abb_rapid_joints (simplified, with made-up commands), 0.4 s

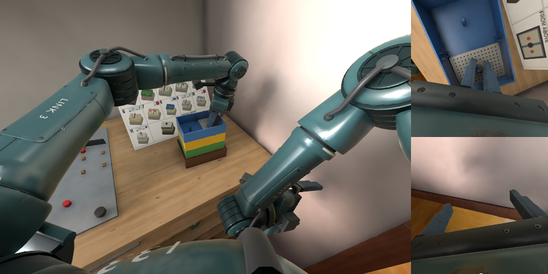R joints 108 -13 -139 118 -92 106 -101, 352 -171 93, 48 -82 -33, 38 -15 91, 110. L joints 98 12 -103 61 92 -98 144, 565 127 143, -2 30 -95, 99 12 1, 15. Torso joints 354. Base. Camera 110 22 488, 72 19 -67, 26 -97 0
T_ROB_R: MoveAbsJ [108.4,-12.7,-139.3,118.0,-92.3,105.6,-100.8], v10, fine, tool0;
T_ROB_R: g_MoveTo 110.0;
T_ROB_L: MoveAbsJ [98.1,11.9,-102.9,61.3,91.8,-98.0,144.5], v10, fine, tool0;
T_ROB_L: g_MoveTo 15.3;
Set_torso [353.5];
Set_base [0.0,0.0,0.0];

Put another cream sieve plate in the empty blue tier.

T_ROB_L: MoveAbsJ [98.0,11.9,-102.9,61.4,91.7,-97.8,144.6], v10, fine, tool0;
T_ROB_L: g_MoveTo 26.3;
Set_base [0.1,0.2,0.0];
